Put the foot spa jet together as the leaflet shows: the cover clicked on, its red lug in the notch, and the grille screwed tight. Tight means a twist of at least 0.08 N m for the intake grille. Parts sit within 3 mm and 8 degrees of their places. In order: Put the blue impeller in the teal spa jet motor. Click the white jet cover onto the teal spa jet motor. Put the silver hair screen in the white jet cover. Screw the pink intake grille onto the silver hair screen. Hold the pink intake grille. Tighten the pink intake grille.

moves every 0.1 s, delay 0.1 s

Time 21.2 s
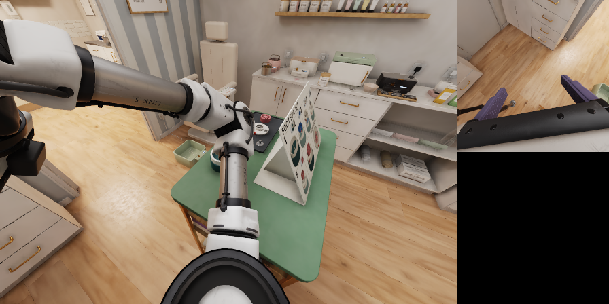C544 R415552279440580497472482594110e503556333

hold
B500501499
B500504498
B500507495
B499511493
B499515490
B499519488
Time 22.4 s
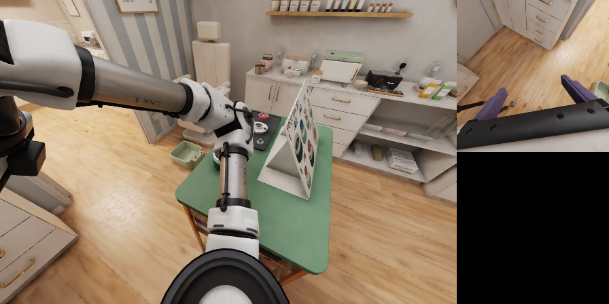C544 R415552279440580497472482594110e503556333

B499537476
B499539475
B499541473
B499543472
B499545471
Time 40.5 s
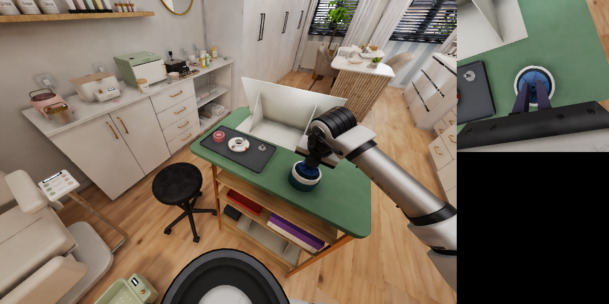C544 R571603339525591532579500439015e589571239

R500503500
R501506500
R501508501
R500508501
R499508500
R500508500
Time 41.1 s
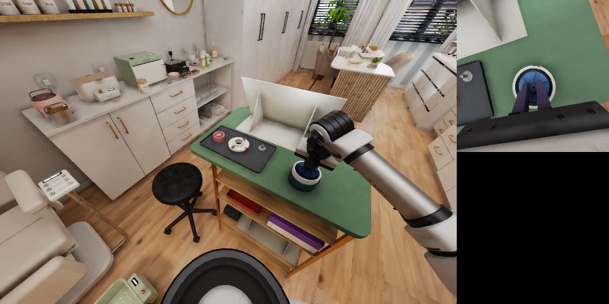C544 R571605339525591532579500439015e589573239

R500509500
R500510500
R500509499
R500507499
hold
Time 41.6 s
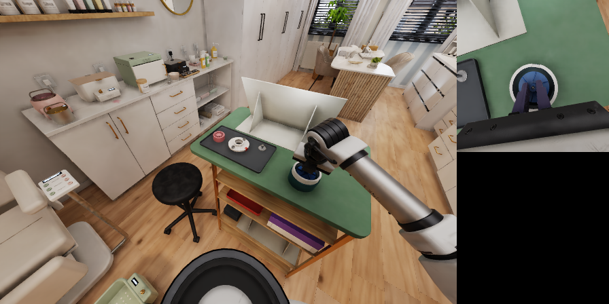C544 R571610339525591532579500439015e589575238

hold
R500502500500500500513
hold
hold
hold
R500498501
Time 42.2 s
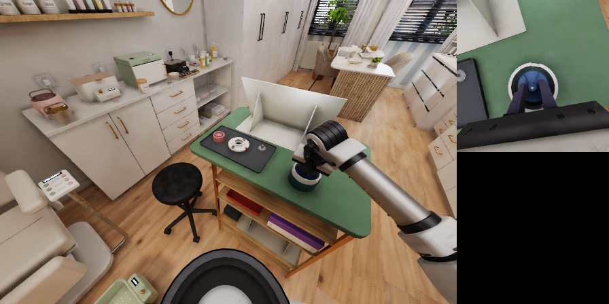C544 R571611339525591532579500439028e589576238

R499491501
R497483503499501501500
R489481510499502503500
R479485518498504504522
R468494527497507506500e499491547
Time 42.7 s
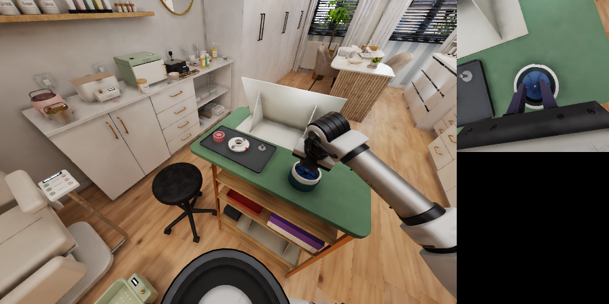C544 R569606341524592531579501438028e589573242

R460502534495509507540
R455507538495509508540
R454508539495509508527
R455507538495510508500
R454507538494510508500
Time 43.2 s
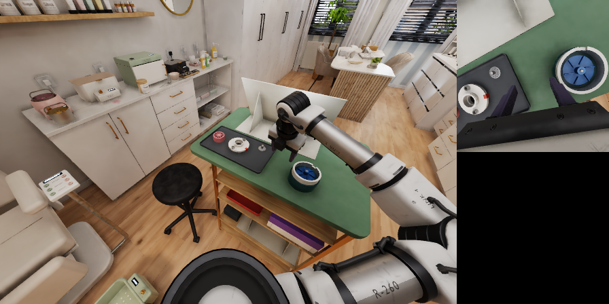C544 R549607358516597521569504427072e586569270

R454506539494510508500
R454506539494510507500
R454506539495510507500
R455507538495510506500
R460508534495509506500
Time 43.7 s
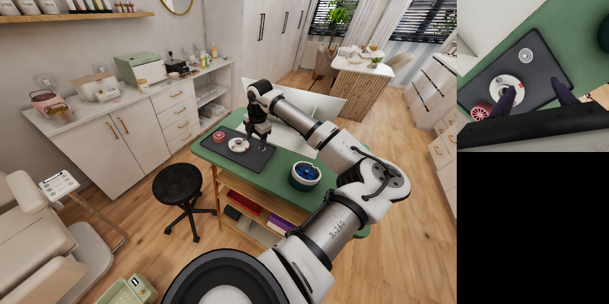C544 R525610377506600507553503416072e572568299

R467509528495507505500
R479509518497504503500
R490508509499502501500
R498506503
R500504501
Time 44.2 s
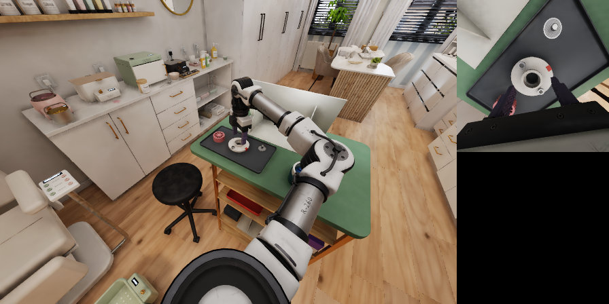C544 R511614389500600499544499410072e558570314

R500503500
hold
hold
hold
R501506500e501507500
R501511500500500500488
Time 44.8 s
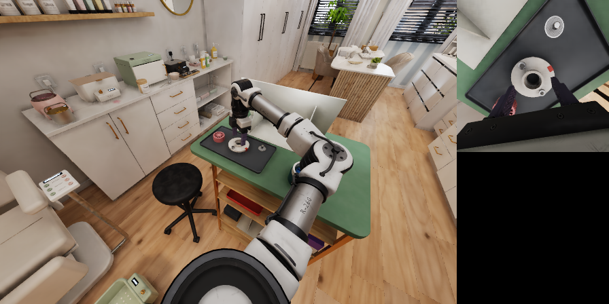C544 R511616389500600500544500410072e559571314

R501514500
R501512500
R500508500
R500505500
hold
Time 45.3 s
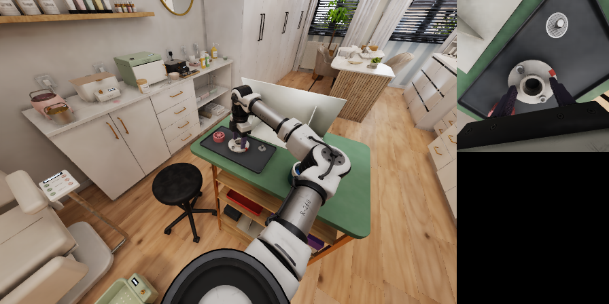C544 R511621389500600500544500410060e559575314

R500502500
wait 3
R500499500500500500460
R500500500500500500460
R500500500500500500460
hold
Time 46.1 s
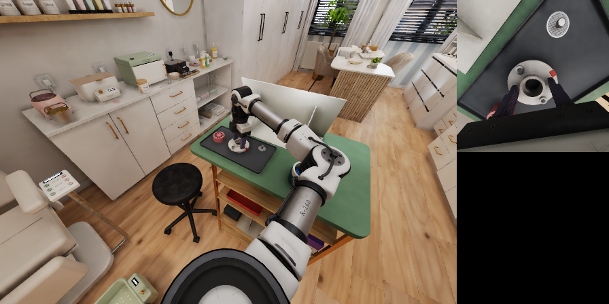C544 R511622389500600500544500410060e559575314

hold
R500500500500500500460
R500500500500500500490
R500500500500500500490
R500494500500500500490
R500485499
R504476496500497500500
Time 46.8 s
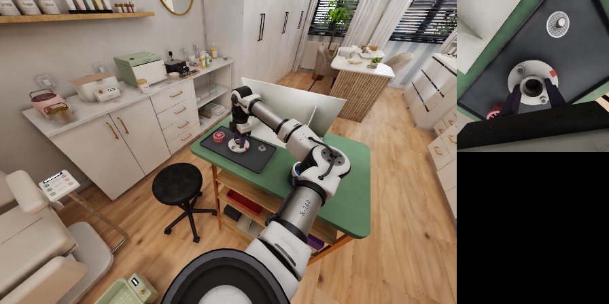C544 R511622389500600500544500410047e559575313

R512473490500492500500
R523474481500485500500e518479479
R532478471500479500500e526480469
R540482465500474500500e530479460
R543485462499472500500e530480454
